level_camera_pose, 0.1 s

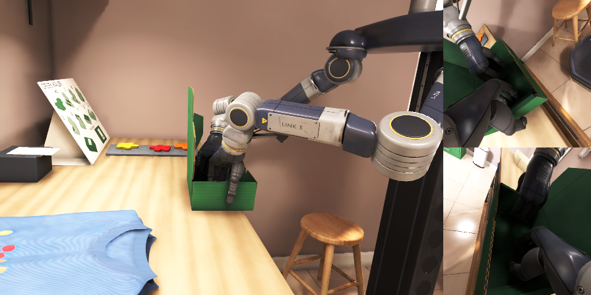R 6 313 880, 0 100 2, -29 2 -96, 26, tips 15 26 124, 21 67 126, 4 68 126, -12 68 121, -27 70 109. L 37 299 734, -7 98 -20, 16 -19 -97, 39, tips 15 -20 124, 21 -74 125, 4 -74 125, -13 -70 122, -28 -90 109. Base. Camera 331, 2 23 97, 100 -7 0
R501578470500600502471502404026t500500500i500500500m500500500r500500500l500500500 L509575433493598480516481403039t500500500i500500500m500500500r500500500l500500500 B500500500

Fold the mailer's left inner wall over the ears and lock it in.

R502582471502600505472505404027i501501501m500499499 L509575433491598485516487402032t500498500i500506499m500504500r500504500
